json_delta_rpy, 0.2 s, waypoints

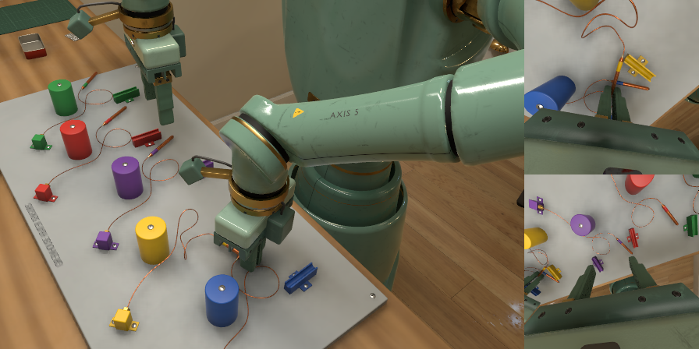R 466 -41 117, -1 0 -100, -17 -99 0, 60. L 472 212 13, 2 -1 -100, -94 -35 -1, 5. Camera 707 498 521, -47 -55 -69, -79 60 6

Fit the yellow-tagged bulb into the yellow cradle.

{"right": {"position": {"x": -0.6, "y": 0.4, "z": -0.3}, "rotation": {"roll": -0.3, "pitch": -0.3, "yaw": -0.5}}, "left": {"position": {"x": -10.1, "y": -4.8, "z": 15.0}, "rotation": {"roll": 3.0, "pitch": 1.0, "yaw": 8.8}, "grip": 0.00}}
